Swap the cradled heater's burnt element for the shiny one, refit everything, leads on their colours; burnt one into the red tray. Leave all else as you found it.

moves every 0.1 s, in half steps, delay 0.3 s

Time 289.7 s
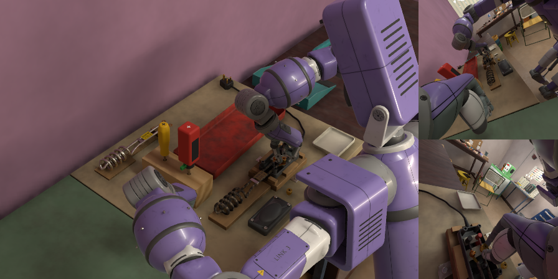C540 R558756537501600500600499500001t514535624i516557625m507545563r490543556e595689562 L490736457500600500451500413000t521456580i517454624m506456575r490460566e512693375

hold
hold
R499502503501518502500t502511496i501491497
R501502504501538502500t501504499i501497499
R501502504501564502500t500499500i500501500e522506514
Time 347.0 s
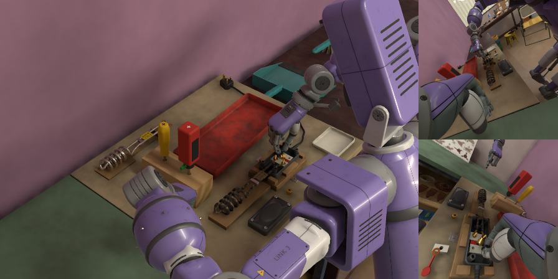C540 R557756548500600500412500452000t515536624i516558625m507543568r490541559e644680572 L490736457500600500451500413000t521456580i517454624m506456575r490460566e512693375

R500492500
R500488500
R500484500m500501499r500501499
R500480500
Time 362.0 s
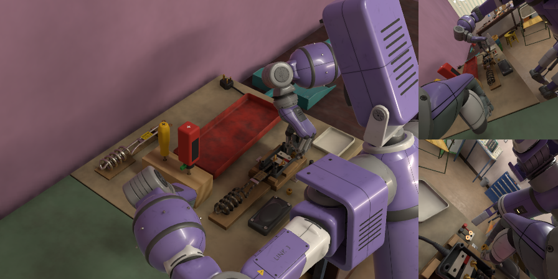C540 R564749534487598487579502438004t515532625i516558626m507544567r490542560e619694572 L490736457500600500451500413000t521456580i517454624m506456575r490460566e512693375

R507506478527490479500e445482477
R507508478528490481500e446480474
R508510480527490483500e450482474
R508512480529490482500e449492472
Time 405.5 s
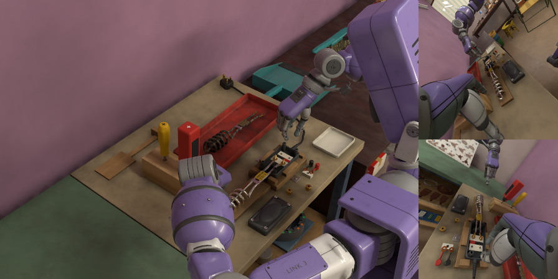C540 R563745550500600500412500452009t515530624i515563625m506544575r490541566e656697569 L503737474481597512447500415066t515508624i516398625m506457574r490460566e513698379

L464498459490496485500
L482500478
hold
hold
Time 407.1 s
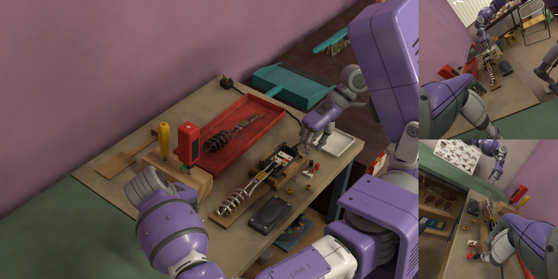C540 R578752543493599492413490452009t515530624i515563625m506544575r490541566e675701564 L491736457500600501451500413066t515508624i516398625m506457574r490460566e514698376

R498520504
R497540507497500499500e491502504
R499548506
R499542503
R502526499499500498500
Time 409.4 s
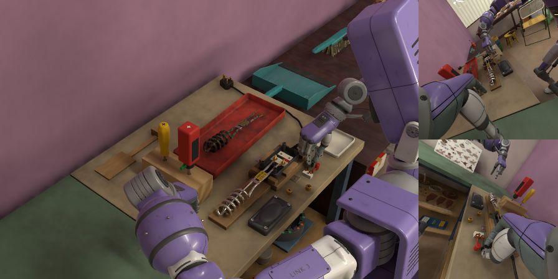C540 R579763543494599490413490452000t515535624i517557626m506544570r490541562e673703564 L491736457500600501451500413066t515508624i516398625m506457574r490460566e514699376

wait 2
R500498500m500500497r500501498
R500494500
R500488500
R500484500m500501498r500501499
R500478500
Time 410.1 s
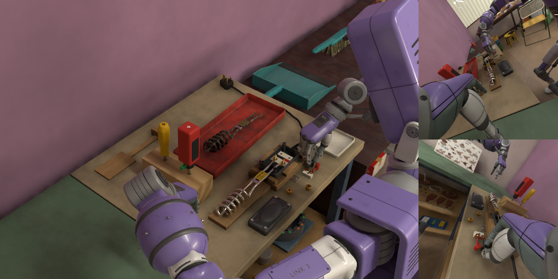C540 R578763543494599490413490452000t515535624i517557626m506544566r490542558e673703564 L491736457500600501451500413066t515508624i516398625m506457574r490460566e514699376

R500470500
R500462500
R496458501
R475462505503500498500
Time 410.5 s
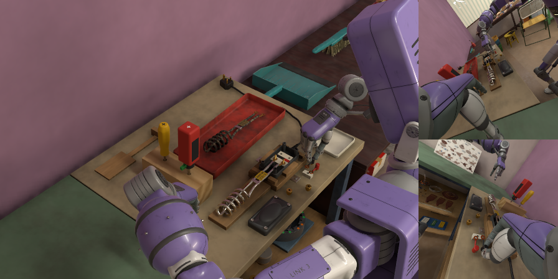C540 R579759543494599490413490452001t515535624i517557626m506545563r490543556e674702564 L491736457500600501451500413066t515508624i516398625m506457574r490460566e514699376

R449466511508498497500
R425480515509498496500
R418494518511500495500e408488525
R428502516509500496500
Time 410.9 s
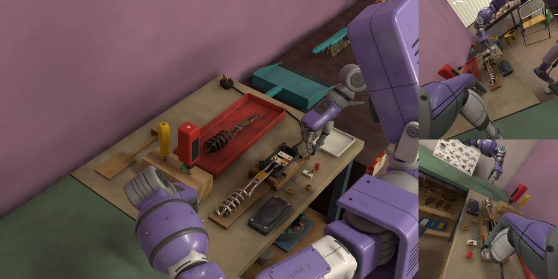C540 R577751544494599491413490452001t515535624i517557626m506545563r490543556e672700565 L491736457500600501451500413066t515508624i516398625m506457574r490460566e514699376

R447508512
R470514506
R489516502t502509497
R500512500
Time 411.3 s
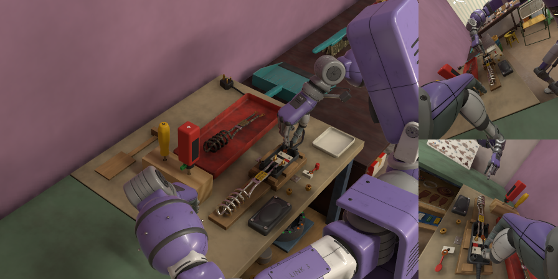C540 R561749547498600498413497451001t515535624i517557626m506545563r490543556e655698569 L491736457500600500451500413066t515508624i516398625m506457574r490460566e514699376

hold
hold
hold
R501500502500506500500
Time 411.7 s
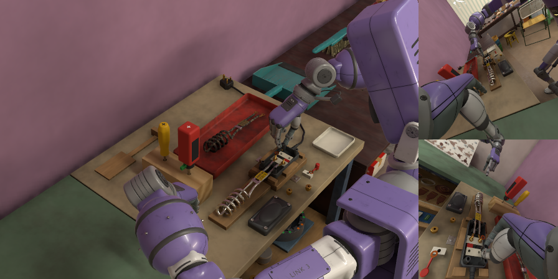C540 R557751548498600499413497451001t516535624i517557626m506545563r490543556e651699570 L491736457500600501451500413066t515508624i516398625m506457574r490460566e514699376

R501500502499510503500
R500504500
R500508500500502500500
R500508500
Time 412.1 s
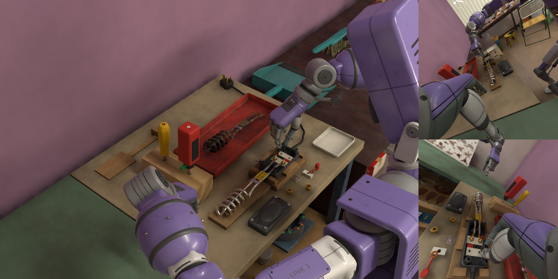C540 R557751548497600499412497453001t516535624i517557626m506545563r490543556e651699570 L491736457500600501451500413066t515508624i516398625m506457574r490460566e514699376

R501504502
R501502502
R498502501
R497502499
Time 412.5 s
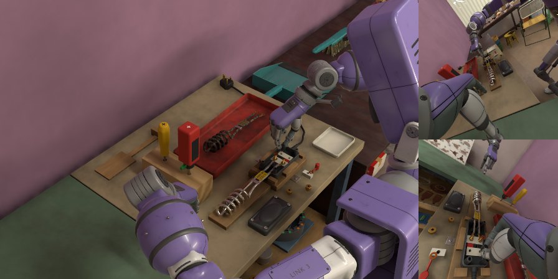C540 R557753548497600499411496455001t516535624i517557626m506545563r490543556e652700570 L491736457500600501451500413066t515508624i516398625m506457574r490460566e514699376

R498502497
R502502496
R503502498
R503502501
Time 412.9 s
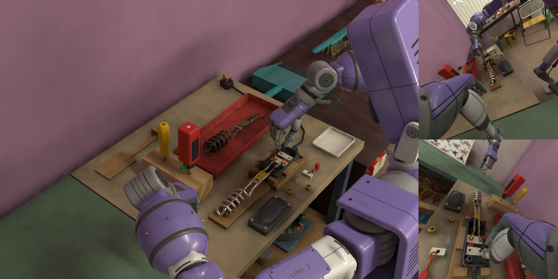C540 R557753548496600499411496455001t516535624i517557626m506545563r490543556e652700570 L491736457500600501451500413066t515508624i516398625m506457574r490460566e514699376

R501502502
R501504502
R498504501
hold
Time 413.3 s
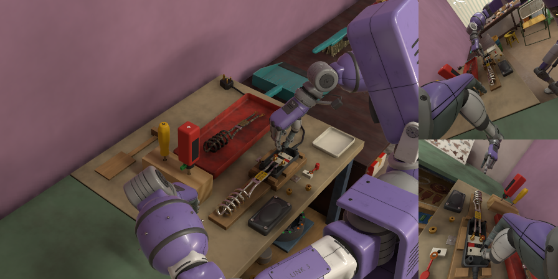C540 R557753548496600499411496455001t516535624i517557626m506545563r490543556e652700570 L491736457500600501451500413066t515508624i516398625m506457574r490460566e514699376

R500502500
hold
hold
R500502500
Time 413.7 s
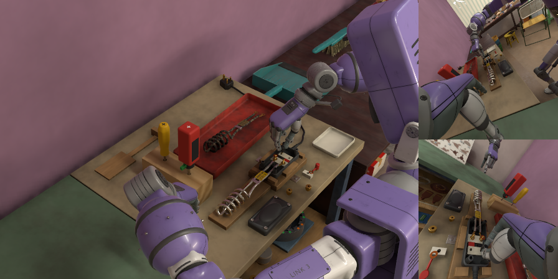C540 R557754548496600499411496455001t516535624i517557626m506545563r490543556e652700570 L491736457500600501451500413066t515508624i516398625m506457574r490460566e514699376

R500506500
R500506500
R500504500
R500506500
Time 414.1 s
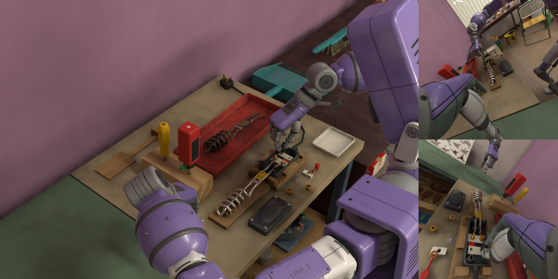C540 R557754548496600499411496455001t516535624i517557626m506545563r490543556e652700570 L491736457500600501451500413066t515508624i516398625m506457574r490460566e514699376

hold
Rt501507498i501490496
hold
hold
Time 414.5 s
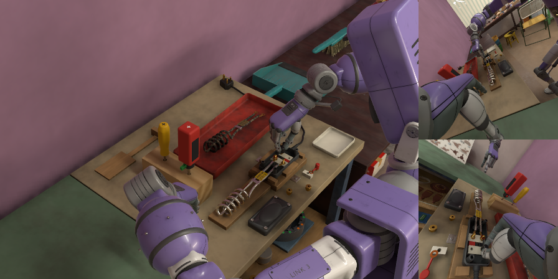C540 R557755548496600499411496455001t516536624i517557626m506545563r490543556e652701570 L491736457500600501451500413066t515508624i516398625m506457574r490460566e514699376

R500500500
R500496500
R498496501500492500500
R497496502500486500500
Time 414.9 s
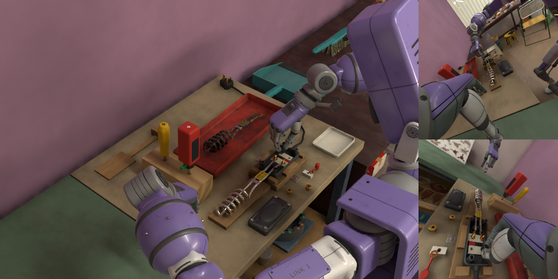C540 R557755548496600499411496455001t516535624i516557625m506545563r490543556e652701570 L491736457500600501451500413066t515508624i516398625m506457574r490460566e514699376

R497500502500488500500
R498504501
R500506500
hold
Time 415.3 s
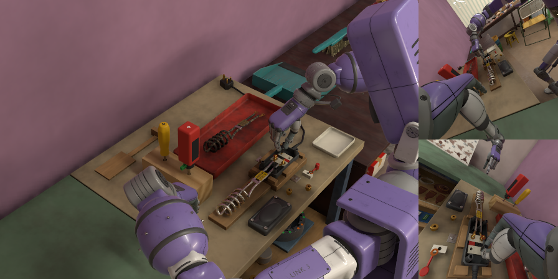C540 R557755548497600498413496451001t516535624i516557625m506545563r490543556e651701570 L491736457500600501451500413066t515508624i516398625m506457574r490460566e514699376

R500504500
R500504500
hold
hold
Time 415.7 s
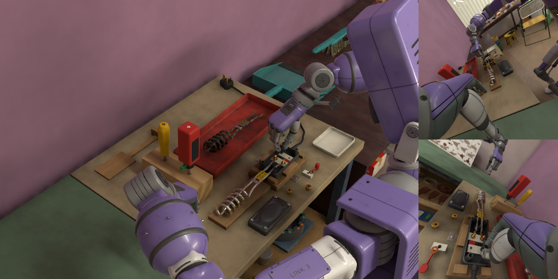C540 R556755548497600498414496449001t516535624i516557625m506545563r490543556e650701570 L491736457500600501451500413066t515508624i516398625m506457574r490460566e514699376

R500502500
R500504500
R500504500e500494500
hold
R500502500
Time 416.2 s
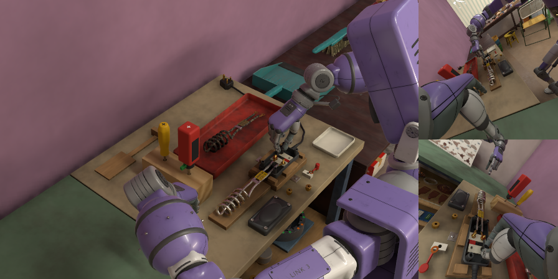C540 R556756548497600498414496449001t516535624i516557625m506545563r490543556e650702570 L491736457500600501451500413066t515508624i516398625m506457574r490460566e514699376

R500502500
hold
hold
Rt500507498i501494498
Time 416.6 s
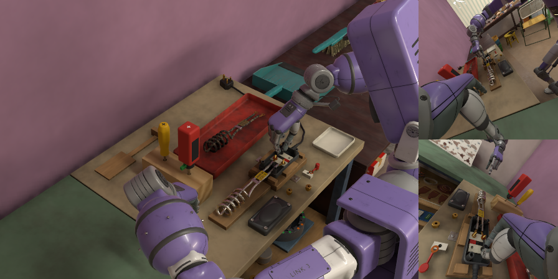C540 R556757548497600498414496449001t516535624i516557625m506545563r490543556e650701570 L491736457500600501451500413066t515508624i516398625m506457574r490460566e514698376

Rt500502499i500498499
Rt500499500i500501500
Rt500498500i500501500
Rt500498500i500502500
Rt500498500i500502500
Rt500497500i499503500
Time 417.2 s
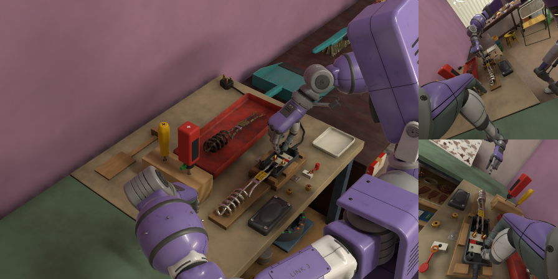C540 R556757548497600498414496449003t516534624i516558625m506545563r490543556e650701570 L491736457500600501451500413066t515508624i516398625m506457574r490460566e514698376

Rt500497500
Rt500498500i500501500
hold
hold
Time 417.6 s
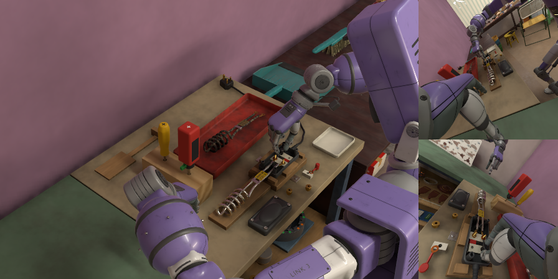C540 R556757548497600498414496449007t516531624i516561625m506545563r490543556e650701570 L491736457500600501451500413066t515508624i516398625m506457574r490460566e514698376

hold
R500498500
R500482500
R503466501500496500500
R515466494501480502500
R531480488499462503500t499500500i499502500m500500502r500498504
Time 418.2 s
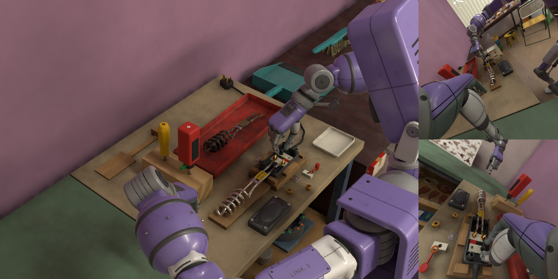C540 R556756548497600498414496449008t516530624i516561625m506545563r490543556e650701570 L491736457500600501451500413066t515508624i516398625m506457574r490460566e514698376

R543492485498450504500m500499507r500497506
R549498486499444506500m500499505r500497507
R549500483499440506500m500499507r500499506e504502499
R547500484501440504500m500501504r500500504
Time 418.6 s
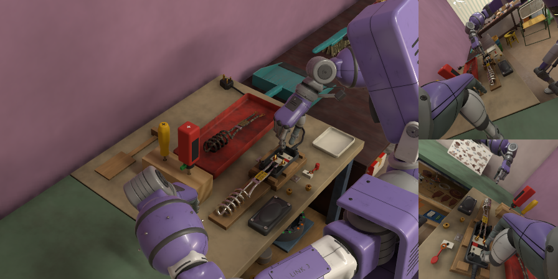C540 R561750547496600498426495433009t516530624i516562625m506545564r490542558e652700570 L491736457500600501451500413066t515508624i516398625m506457574r490460566e514698376

R547500484501440504500
R547500484501440504500m500500502r500500501
R545500484499444503500m500500502r500500501
R539502486499452503500
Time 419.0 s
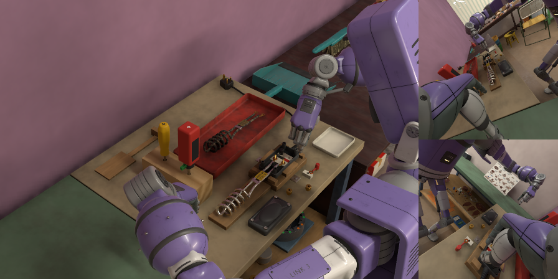C540 R571750543493600495462493408009t516530624i515564625m506544571r490540565e654701570 L491736457500600501451500413066t515508624i516398625m506457574r490460566e514699376

R528512491499466503500m500500502
R515520494500478500500
R508514497m500499501
R502504499500498500500
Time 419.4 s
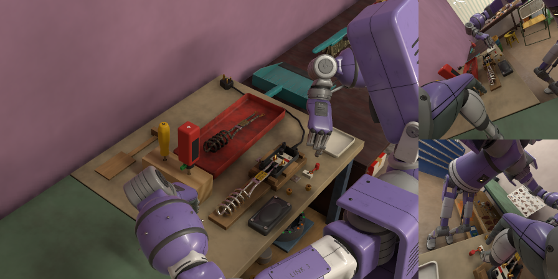C540 R581750540492599492500492400009t516530624i515564625m506544573r490540566e653703570 L491736457500600501451500413066t515508624i516398625m506457574r490460566e514699376

hold
hold
R499520503499508498500e504500499
R499540503499514498500
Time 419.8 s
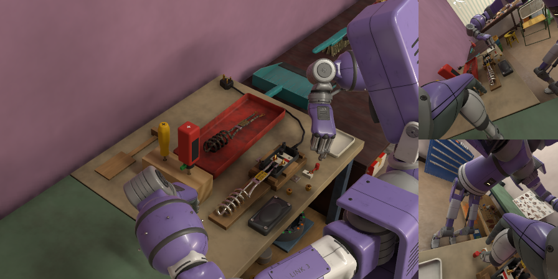C540 R582753540493599491507492401009t516530624i515563625m506544574r490540566e653704569 L491736457500600501451500413066t515508624i516398625m506457574r490460566e514699376

R499546503500512500500
R501544502
R500526500
R500510500500502500500
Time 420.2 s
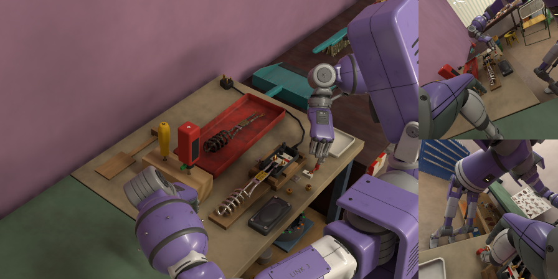C540 R582758540493599491500491400008t516530624i515563625m506543574r490540566e654705569 L491736457500600501451500413066t515508624i516398625m506457574r490460566e514698376

R500500500
hold
Rt499502500i500498500
Rt499504500i500495500
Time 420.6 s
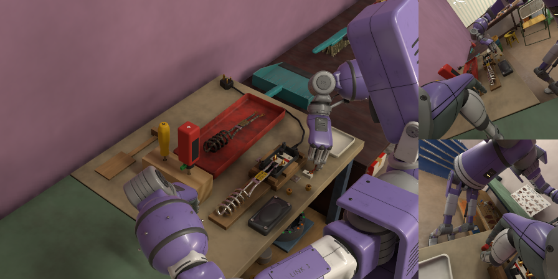C540 R582763540493599491498491400008t516530624i515563625m506543574r490540566e654707569 L491736457500600501451500413066t515508624i516398625m506457574r490460566e514698376

hold
Rt500504500i501495500
Rt500503500i500495500
Rt500504500i500498500
Rt501502499i501496498
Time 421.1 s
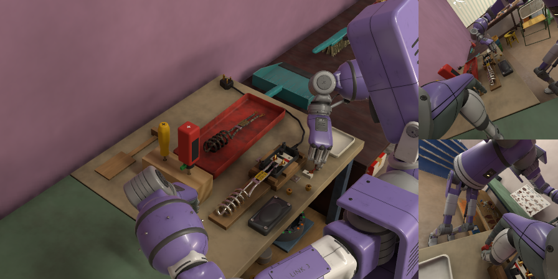C540 R582763540492599491498491400004t515533624i516560626m506543574r490540566e654707569 L491736457500600501451500413066t515508624i516398625m506457574r490460566e514698376

Rt501507498i501492497m500500497r500500497
Rt501509497i502490496
Rm500500497r500500497
Rt501510497m500500497r500500497
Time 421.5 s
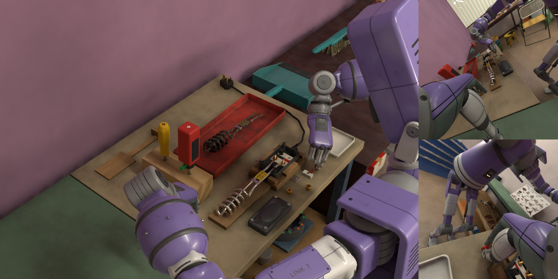C540 R582763540492599491498491400001t515534624i516558626m506543574r490540566e654707569 L491736457500600501451500413066t515508624i516398625m506457574r490460566e514698376

Rm500500497
Rm500500497r500500497
hold
Rt501509497m500500497r500501497
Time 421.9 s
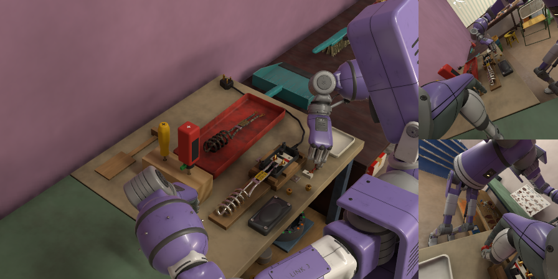C540 R582763540492599491498491400001t515535624i516557625m507544571r490540562e654707569 L491736457500600501451500413066t515508624i516398625m506457574r490460566e514698376

hold
hold
Rm500500497r500501498
hold
R500498500
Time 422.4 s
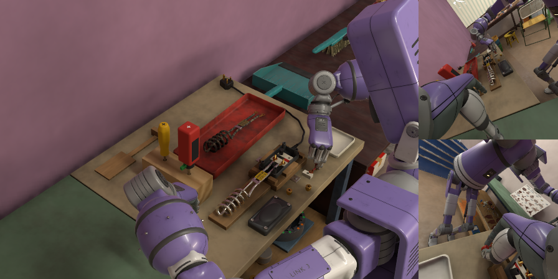C540 R582763540492599491498491400000t515535624i516557625m507544566r490541558e654707569 L491736457500600501451500413066t515508624i516398625m506457574r490460566e514698376

R500494500m500501498r500501499
R500488500
R500484500
R500476500
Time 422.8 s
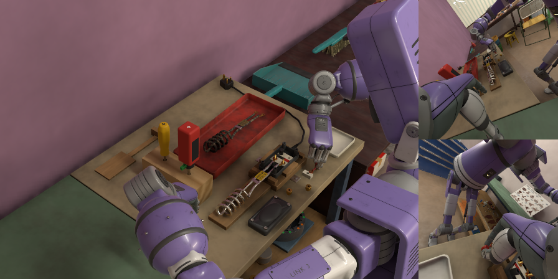C540 R582763540492599491498491400000t515535624i516557625m507544564r490542556e654707569 L491736457500600501451500413066t515508624i516398625m506457574r490460566e514698376

R500470500
R500464500
R496460501e497478502
R476462504502496496500e470478506
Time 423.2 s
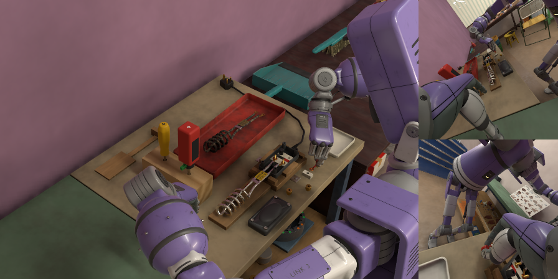C540 R582759540492599491498491400001t515535624i516557625m507545562r490543556e655706569 L491736457500600501451500413066t515508624i516398625m506457574r490460566e514698376

R454466507505492494500
R432480511506490491500
R421494513508490490500
R429504510504492492500
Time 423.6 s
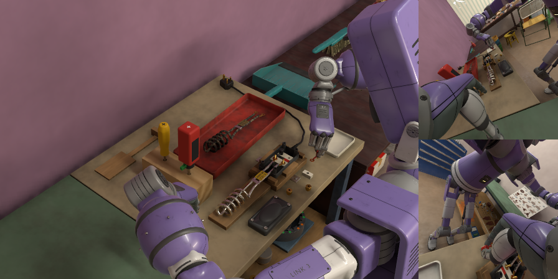C540 R580751541493599492499492400001t515535624i516557625m507545562r490543556e652702570 L491736457500600501451500413066t515508624i516398625m506457574r490460566e514698376

R450510508502496496500
R475514505
R492516503
R500510500
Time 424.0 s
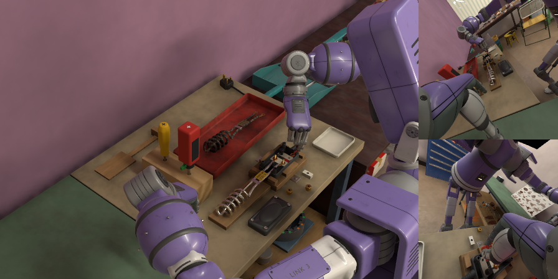C540 R565749543500600496506496400001t515535624i516557625m507545562r490543556e632702569 L491736457500600500451500413066t515508624i516398625m506457574r490460566e514699376

R500504500
hold
hold
R500500500503502501500
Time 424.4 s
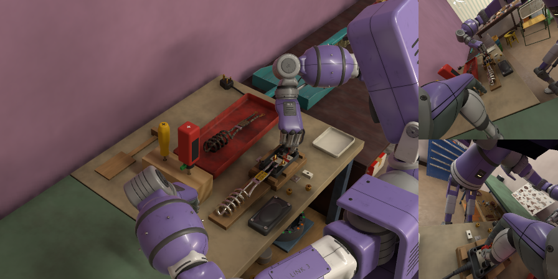C540 R562751543501600496506496400001t515535624i516557625m507545562r490543556e629703569 L491736457500600501451500413066t515508624i516398625m506457574r490460566e514699376

R498502501504504502500
R498504501
R500508500500502500500
hold
R501504502
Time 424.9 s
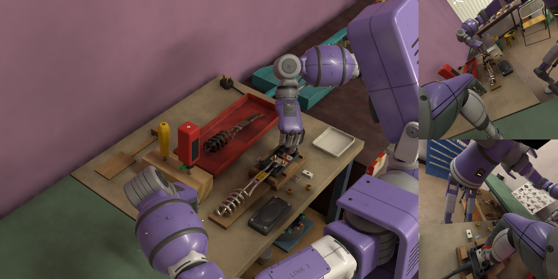C540 R562752544500600498505498400001t515535624i516557625m507545562r490543556e629703569 L491736457500600501451500413066t515508624i516398625m506457574r490460566e514699376

R499504503
R498504501
R498502497
hold
